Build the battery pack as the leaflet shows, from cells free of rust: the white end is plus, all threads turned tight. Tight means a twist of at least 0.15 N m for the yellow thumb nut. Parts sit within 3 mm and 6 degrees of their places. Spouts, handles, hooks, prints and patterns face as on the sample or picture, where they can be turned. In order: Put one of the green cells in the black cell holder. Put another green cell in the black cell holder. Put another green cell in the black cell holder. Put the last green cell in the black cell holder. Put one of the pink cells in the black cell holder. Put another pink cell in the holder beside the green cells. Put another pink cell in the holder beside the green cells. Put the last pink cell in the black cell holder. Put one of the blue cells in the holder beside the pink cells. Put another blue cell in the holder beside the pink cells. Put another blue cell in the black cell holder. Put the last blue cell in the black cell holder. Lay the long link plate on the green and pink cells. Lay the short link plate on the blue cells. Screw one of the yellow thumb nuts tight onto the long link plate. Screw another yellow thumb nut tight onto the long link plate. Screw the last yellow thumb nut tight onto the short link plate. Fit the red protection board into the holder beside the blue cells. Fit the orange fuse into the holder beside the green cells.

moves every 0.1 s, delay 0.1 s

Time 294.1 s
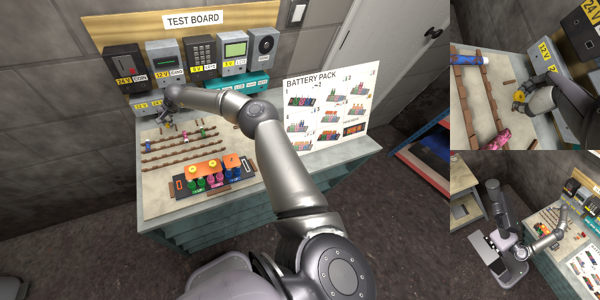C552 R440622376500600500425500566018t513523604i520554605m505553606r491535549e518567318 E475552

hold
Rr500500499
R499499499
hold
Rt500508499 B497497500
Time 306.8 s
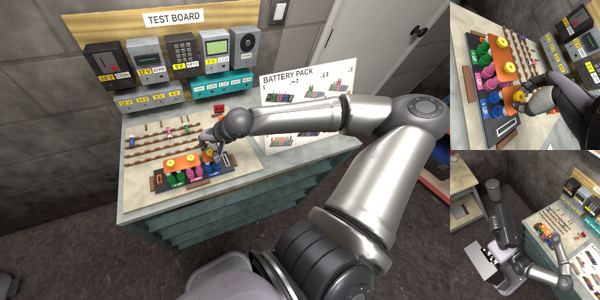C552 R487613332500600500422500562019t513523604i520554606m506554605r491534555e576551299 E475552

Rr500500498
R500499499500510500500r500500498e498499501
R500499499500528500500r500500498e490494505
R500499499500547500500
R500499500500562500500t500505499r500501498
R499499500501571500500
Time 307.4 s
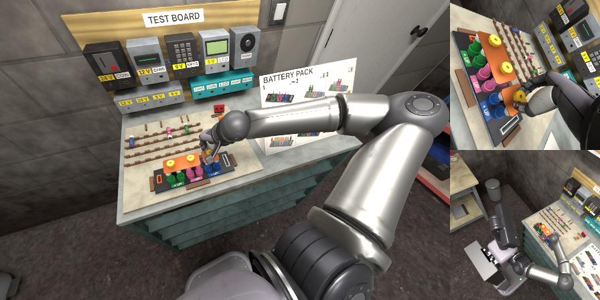C552 R487613331501600499437501577018t512524604i520554606m506555605r491534551e573550300 E475552

R499499500502575500500e433468516
R499499500502577500500t501507499i499494499m500497500r500500499
R499499500502578500500i499494498r500501498
R499499499502578500500t502509498
R499499498502578499500i499496499
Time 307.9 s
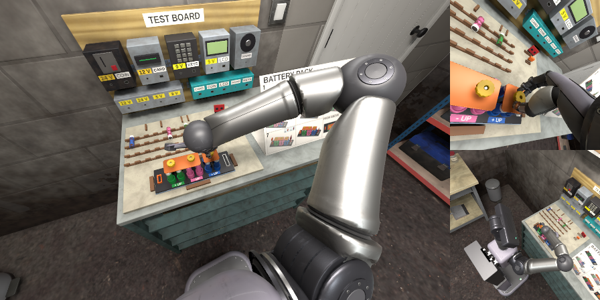C552 R487613332500600499537501593018t512522605i520552605m506553605r491536548e545538307 E475552

R499499498501578499500i499497499r500500499
R499499499501578499500
R499499499501578500500
R499499499501578500500
R499499499501578500500
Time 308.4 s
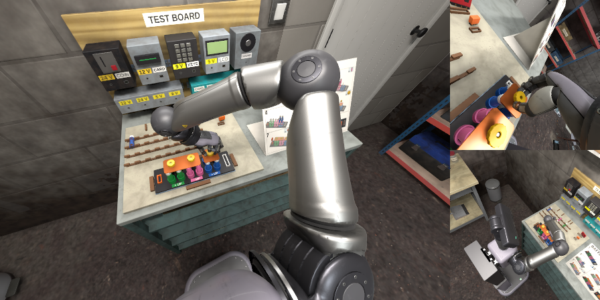C552 R487613332500600500597500525018t511523604i520553605m506554605r491536547e530539310 E475552

R499500500500578500500
R499500500500577500500
R500499500500577500500e518516510
R500499500500577500500t504508498i499495498m499497498
R500499500500578500500e538512506
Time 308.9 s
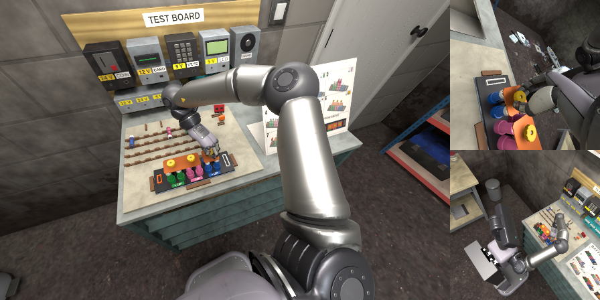C552 R487613331499600501572501430017t512524604i520554606m506554605r491536547e528545313 E475552

R500500500499578500500e551516504
R500499500499578500500e562521501
R500499500499578500500e567519495
R500499500500578500500
R500499499500579500500
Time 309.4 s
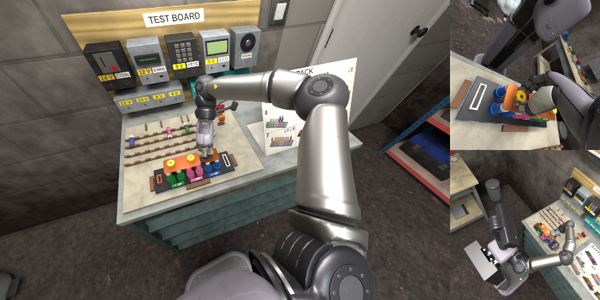C552 R487613332500600501477501403017t513525604i520554605m505554604r491536547e547551314 E475552

R500499499500579501500
R500499499501578501500t502506499i499493499
R499499499501578502500
R499499499501572502500t501504499i499494499m500497499
R499499498501553503500t500501500i500498499m500499500
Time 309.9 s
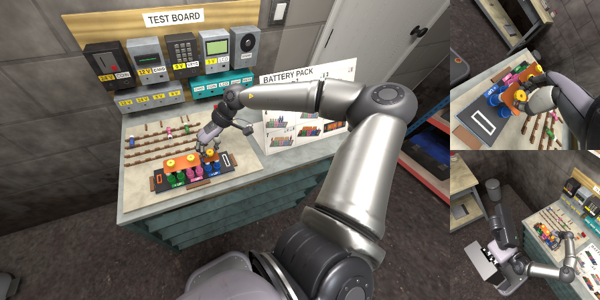C552 R487613332503600500402502480017t514525604i521555606m505555604r491536547e569546302 E475552

R499499499501527502500t499499500i500501499m500501500
R499499499500490501500t500498500i500503500m500503500
R499500500500458500500t500498500i499503500m500503500
R499500500499437500500m500502500
R499499500499427501500i500501500
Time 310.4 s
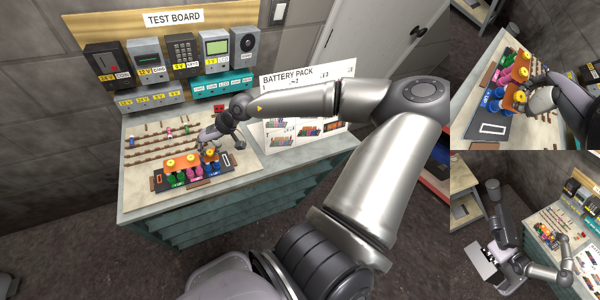C552 R487613332501600500400501499022t513522604i520558605m505557605r491536547e570545301 E475552

R498498498499423501500t500498500i500501500m500501500r500499503
R498498497499422502500
R498498497499421501500
R498499498499421501500r500499503
R499499498499421500500t500499500r500499504
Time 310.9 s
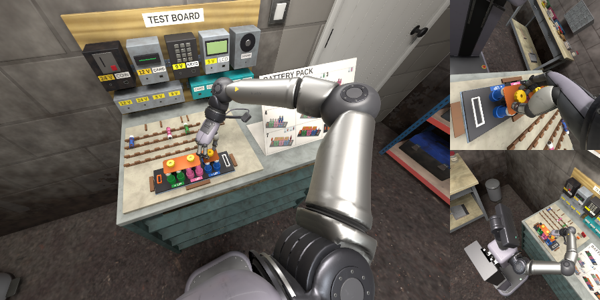C552 R487613332501600501446501416026t513521604i520559605m505559605r491535550e555553312 E475552

R499499498499422500500r500499504
R499499498499422499500r500500503
R499499498499422499500e459493500
R499499498499422499500r500500501e462478492
R499499498499423499500m501501501e467465484
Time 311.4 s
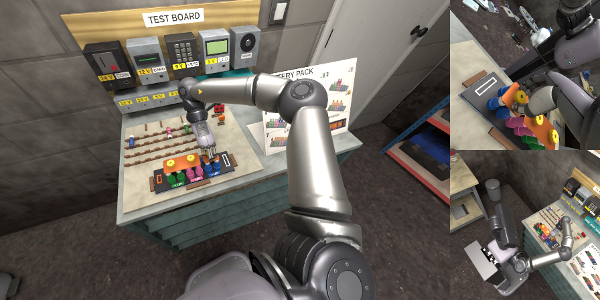C552 R487613331500600501545501411026t513520604i520559605m505559605r491534555e536554316 E475552

R500498498500423499500e473457478
R501498499500423499500
R501498499499422499500
R501499499499422499500
R501499499499422499500
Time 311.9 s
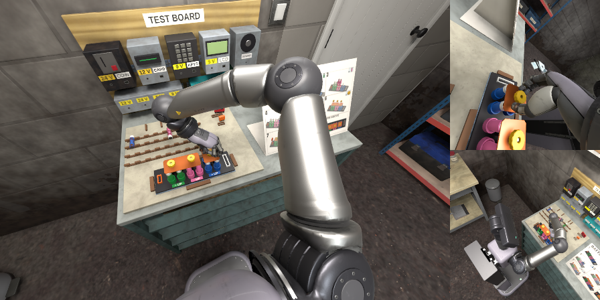C552 R487614332500600501600501492027t513520604i520559605m506560606r491534555e528541310 E475552

R500499499500422499500
R500499499500422500500
R499499499500422500500
R499499498500422500500
R499498498501422500500
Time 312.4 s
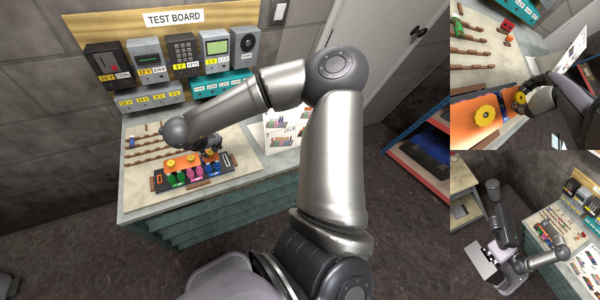C552 R487614332500600499558501582027t513520604i520559605m506560606r491534555e541537307 E475552

R499498498501422500500
R499498498501423500500
R499499499501426500500
R499499499501430500500t500501500i500498500m500497500
R499499500501445501500t500505500i500495500m500494500
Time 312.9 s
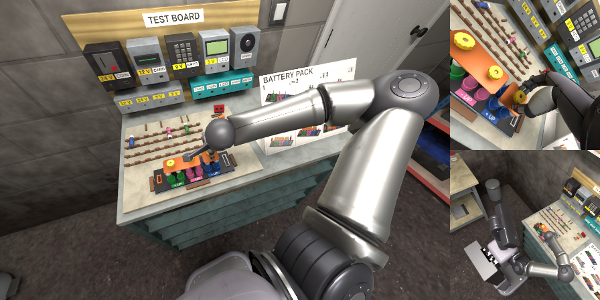C552 R487613331501600499460502592027t513520604i520559605m506560606r491534555e567544302 E475552

R499498501502465501500i500495500m500494500
R499499501502482501500t500504500m500495500
Ri500500499m500499499
R499499499t500504499i499497499m499497499
Rt500508498i499495499m499496498r500500498
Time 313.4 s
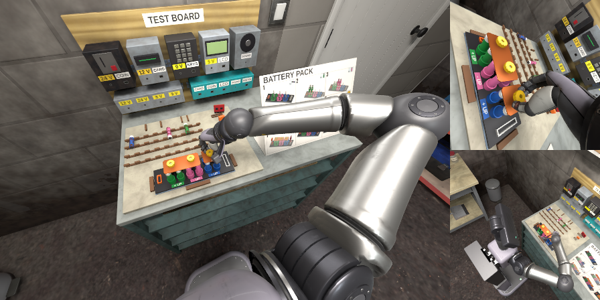C552 R487613332500600500422500562019t513523605i520556606m506554606r491534555e576551299 E475552

Ri499494499
Rt500508498m500495498r500500498
R499499499500501500500r500500498
R499499499499514500500r500500498e496500503
R499499499499532500500m500496499r500500498
R499499499499551500500
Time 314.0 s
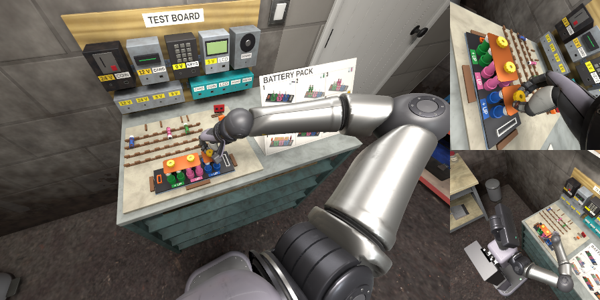C552 R487613332500600500423500564017t513524604i520555605m505553605r491534552e575551299 E475552

R499499499500564500500r500500498e455469513
R499499499501572500500
R499499499502576500500r500501498
R499498499502578500500e427476514
R499498499502578499500
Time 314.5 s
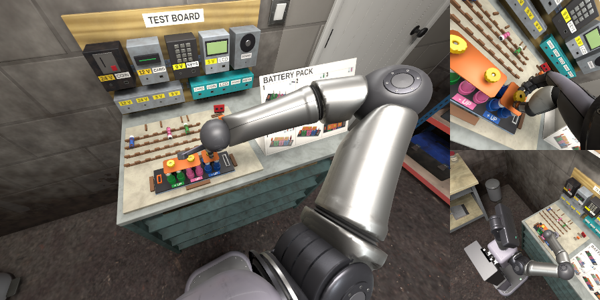C552 R487614332500600498501502600018t512524604i520555605m505553606r491535549e554538305 E475552

R499499499502578499500r500501498
R499499499501578499500
R498499499501578499500
R499499499501578499500
R499499499501578499500
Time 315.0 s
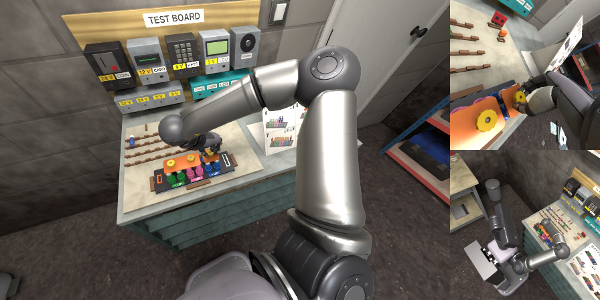C552 R487614332500600499581501559018t511523604i520554605m505553606r491536547e535537308 E475552

R499499499501578499500t503510497r500501500
R499499499500578500500
R499499500500578500500
R499498500500578500500
R499498500500578499500e519515509
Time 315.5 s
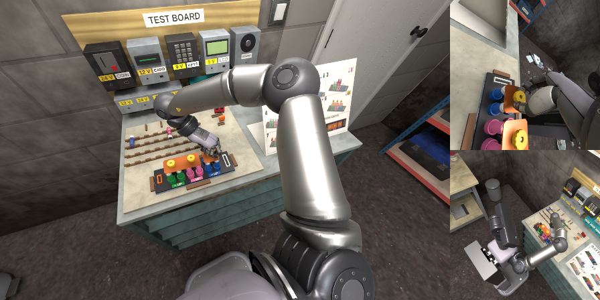C552 R487614331500600500587500452017t512524604i520554605m505553606r491537547e527544312 E475552

R499498500500578499500
R500499500500578499500e540511505
R500499500500578500500e555517504
R500499500500578500500e567523501
R501498500500579500500e573524495
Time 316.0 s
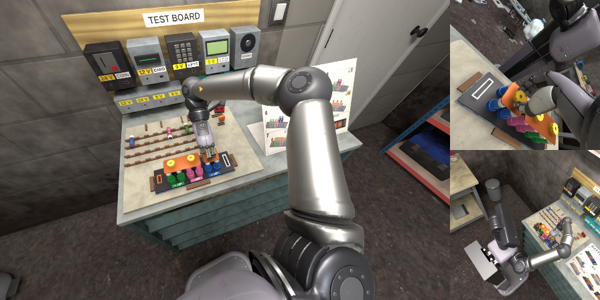C552 R487614331500600500514500401017t512524604i520555605m505554606r491537547e537548314 E475552

R501498500500579500500t503508498m500495498
R500498500500579500500
R500498499500578501500
R500498499501578501500
R500498499501578501500
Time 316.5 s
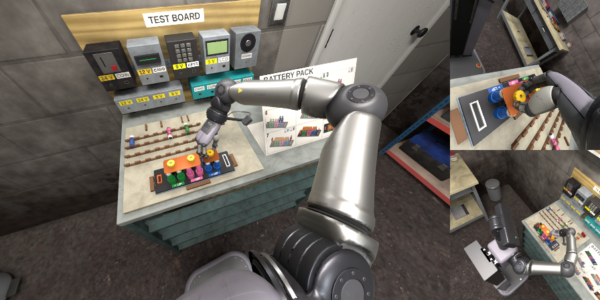C552 R487614332502600500422501438018t513524604i520555606m505554606r491537547e562552309 E475552

R500498498501570502500t501504499i500496499m500497499e519462465
R500498498501549503500t500501500i500499500m500499500
R499498498501519502500t499499500i500501500m500501500
R499498498500482501500t500498500i499503500m500503500
R499499499500453500500t500497500i500504500m500504500
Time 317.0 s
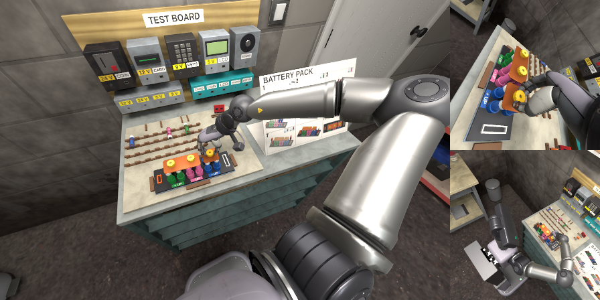C552 R487613332500600499401501513020t512523604i520556606m506555606r491537547e570543299 E475552

R499499500500434500500i500503500m500503500
R499499500500426501500m500503500r500499502
R498499498499423502500m500502499r500498505
R498499497499422502500m500501499r500498505
R498499497498421502500t500499500r500499505
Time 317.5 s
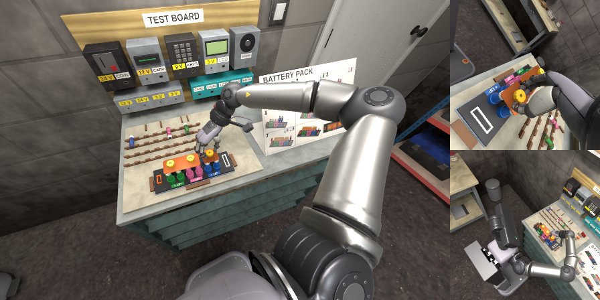C552 R487614332502600501425502434027t512520604i520560606m506560606r491535550e559553311 E475552

R498499498498421501500r500499504
R499499498499422500500
R499499498499422500500
R499498498499422500500r500500501
R499498498499422500500e460491499
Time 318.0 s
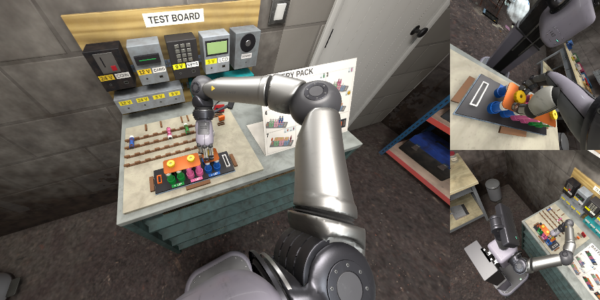C552 R487614331500600501509501400027t512520604i520560606m506560605r491534555e542555316 E475552

R499498498500422500500e464476491
R499498498500422500500e468463483
R500498498500422499500e476457478
R501499498500422499500
R502499499500422499500
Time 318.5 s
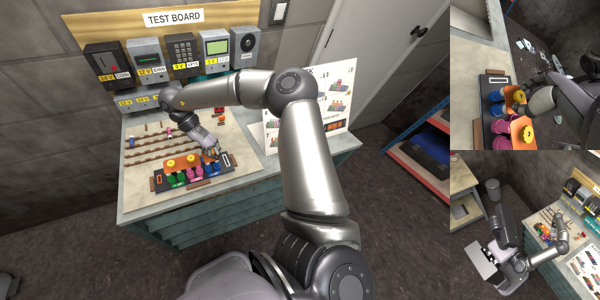C552 R486613331499600500594501466027t512520604i520560606m506560605r491534555e527543311 E475552

R501499499499422499500
R501499500500422499500
R500499499500423499500
R499499499500422500500
R499499498500422500500
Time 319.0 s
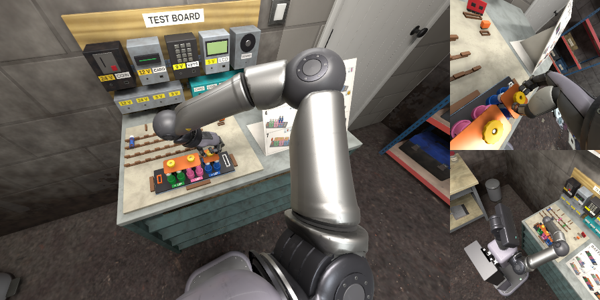C552 R487614332500600500583500555027t512520604i520560606m506560605r491534555e534538308 E475552

R499499499500422500500
R500499498500422500500
R499498498500422500500
R499498498501423500500
R499499499501426501500
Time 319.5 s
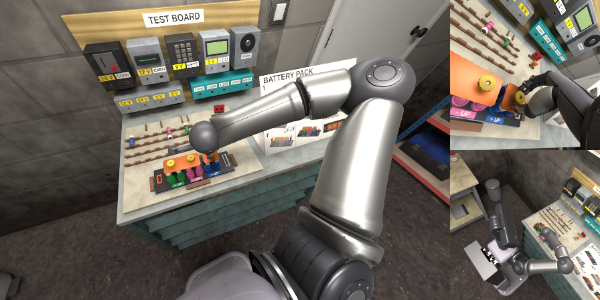C552 R487614332500600498496502600027t512520604i520560606m506560605r491534555e558540304 E475552

R499499500502432501500t500503500i500494499m500496500
R499499501502450502500t500504500m500495500
R499498501502469501500i500494500m500495500
Rt500504500i500501500m500495500
Rt500499500i499500500m500499500
